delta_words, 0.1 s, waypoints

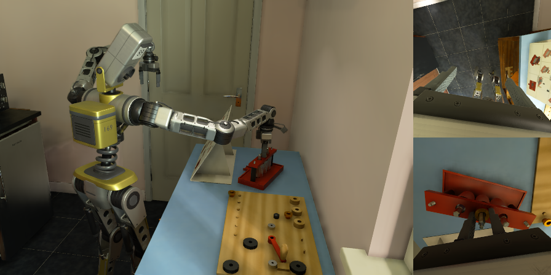R 295 639 1509, 0 100 0, -9 0 -100, 30. L -314 400 1927, 0 100 0, 85 0 -53, 110. Base. Camera 1626, 1 35 94, 100 -3 0

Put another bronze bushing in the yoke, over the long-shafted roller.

R right 1 down 5 tipnear 1 close 30 L right 2 tipaway 0 B500500500
